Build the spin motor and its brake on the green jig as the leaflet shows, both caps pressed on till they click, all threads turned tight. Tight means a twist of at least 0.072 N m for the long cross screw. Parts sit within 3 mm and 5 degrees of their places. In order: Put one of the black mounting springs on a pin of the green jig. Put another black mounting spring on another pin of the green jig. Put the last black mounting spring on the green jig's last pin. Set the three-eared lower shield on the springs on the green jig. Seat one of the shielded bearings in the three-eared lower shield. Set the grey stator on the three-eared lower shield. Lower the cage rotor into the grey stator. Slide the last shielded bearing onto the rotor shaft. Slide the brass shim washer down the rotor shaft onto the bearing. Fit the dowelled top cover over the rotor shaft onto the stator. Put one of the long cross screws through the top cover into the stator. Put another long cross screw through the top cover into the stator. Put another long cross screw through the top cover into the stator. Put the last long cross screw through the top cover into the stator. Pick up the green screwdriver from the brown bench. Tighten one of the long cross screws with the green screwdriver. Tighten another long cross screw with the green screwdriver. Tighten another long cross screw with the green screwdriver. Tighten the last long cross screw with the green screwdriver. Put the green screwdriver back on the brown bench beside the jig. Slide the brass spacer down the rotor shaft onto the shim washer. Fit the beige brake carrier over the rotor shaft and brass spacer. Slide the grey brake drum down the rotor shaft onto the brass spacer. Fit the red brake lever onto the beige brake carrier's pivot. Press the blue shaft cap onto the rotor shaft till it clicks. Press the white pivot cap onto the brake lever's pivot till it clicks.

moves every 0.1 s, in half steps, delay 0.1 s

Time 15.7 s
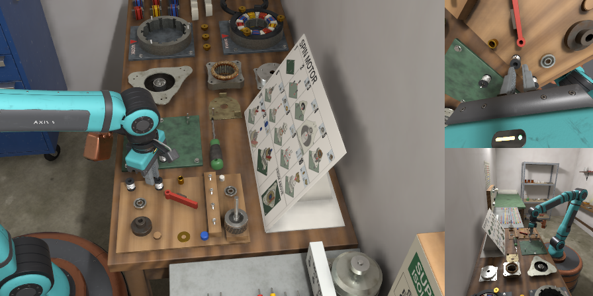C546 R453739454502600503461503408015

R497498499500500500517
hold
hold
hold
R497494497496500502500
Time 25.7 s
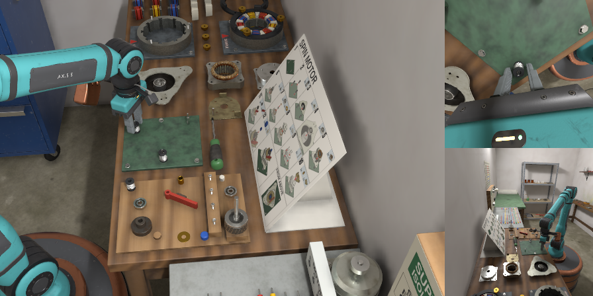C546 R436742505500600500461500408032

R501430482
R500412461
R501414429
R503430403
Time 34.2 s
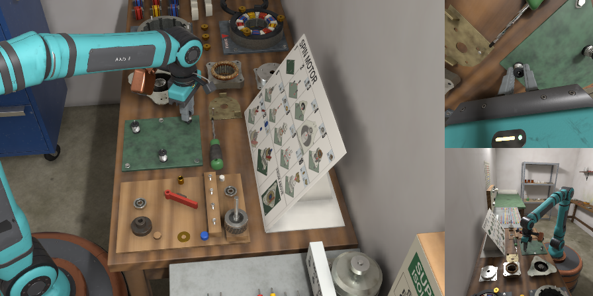C546 R473740511500600500460500408020

hold
hold
hold
hold
R498482501
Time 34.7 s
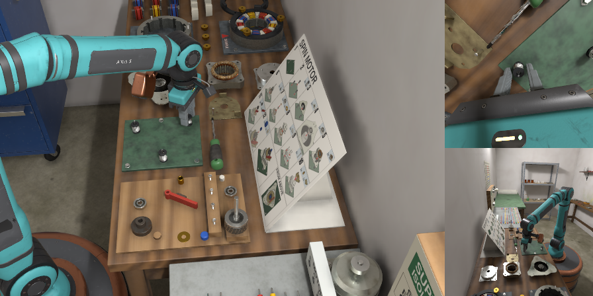C546 R473742511500600500460500408032

R495466509500500500503
R484442529
R471430552500500500504
R456430574
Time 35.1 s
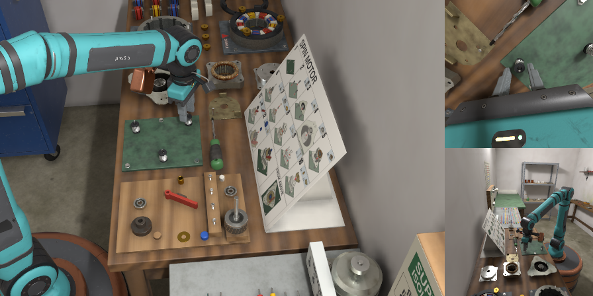C546 R472738513500600500460500408035

R448438589500500500505
R443446598
R443450602500500500504
R443450602
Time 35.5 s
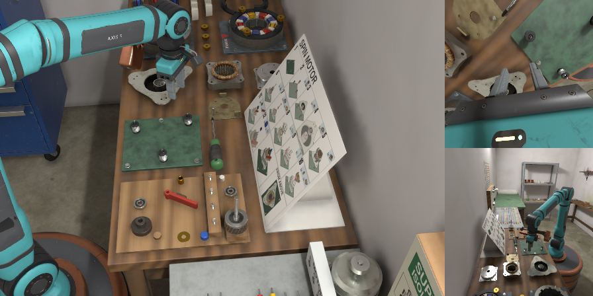C546 R464727527500600499460500408044

R443456602503500501503
R443480598
R449514591
R462554567
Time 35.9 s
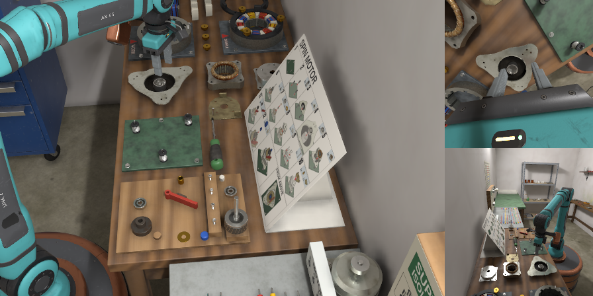C546 R454720544500600500460500408051

R477584541
R488584516
R495566504
R497540499
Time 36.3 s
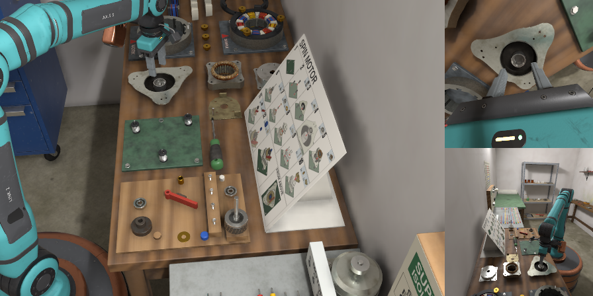C546 R449732554500600500460500408051

R499522498
hold
hold
hold
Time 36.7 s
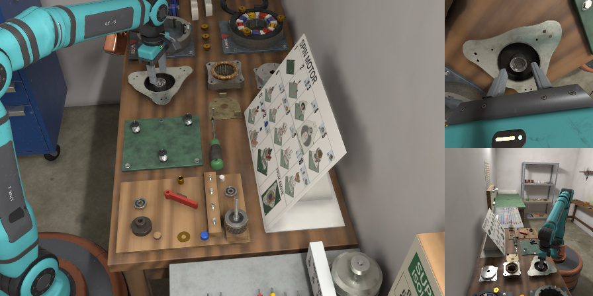C546 R449738554500600500460500408051

hold
R499514498
R499530498
R501544497
R501542497
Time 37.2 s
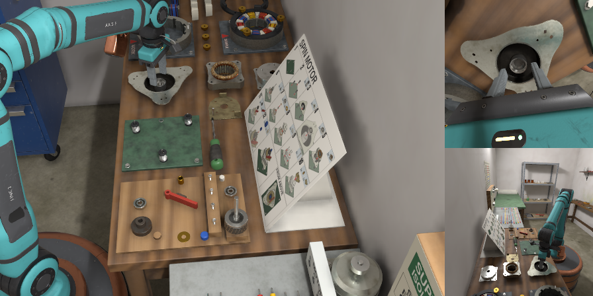C546 R449740554500600500460500408051

R499530498
R499514498
hold
hold
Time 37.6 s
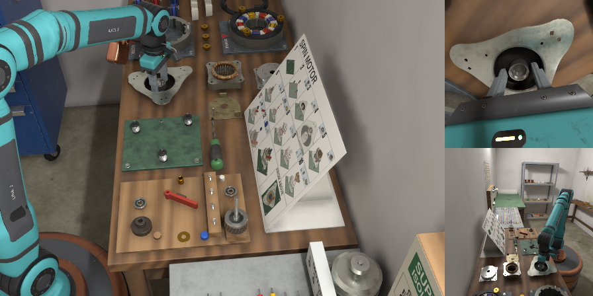C546 R449746554500600500460500408051

R499496498500500500476
hold
hold
hold
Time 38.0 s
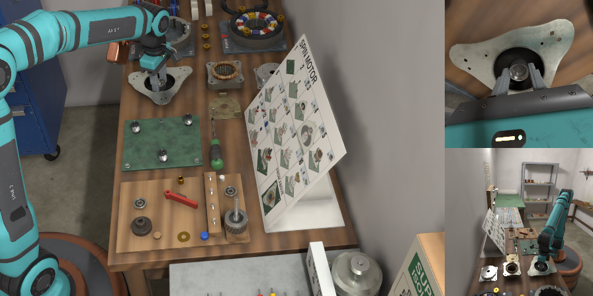C546 R449746554500600500460500408039

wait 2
R499482498
R499464492
R500438471
R504422446
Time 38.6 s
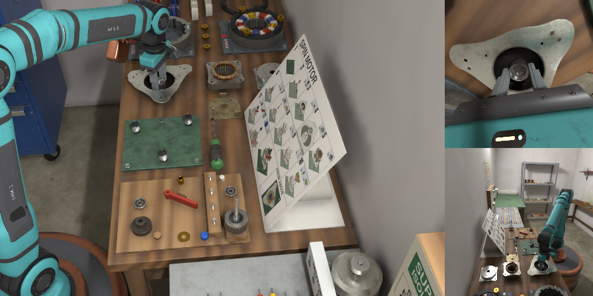C546 R449743554500600500460500408039

R507426413
R508444391
R507462379
R509472373
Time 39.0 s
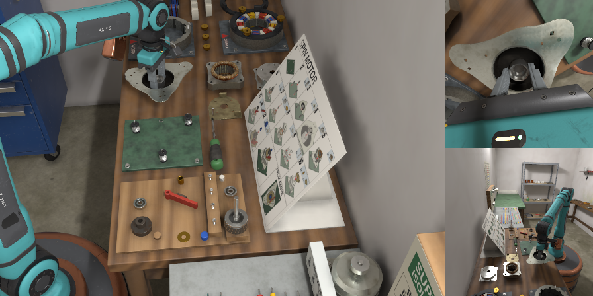C546 R450732539500600501460501408039

R508478371
R510478371
R508478371
R509484373
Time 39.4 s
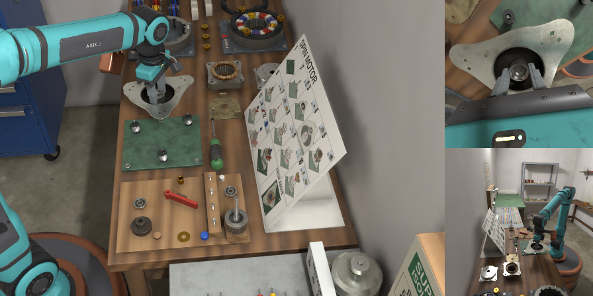C546 R452729518500600501460501408039

R508508385
R508534405
R503550437
R501550467
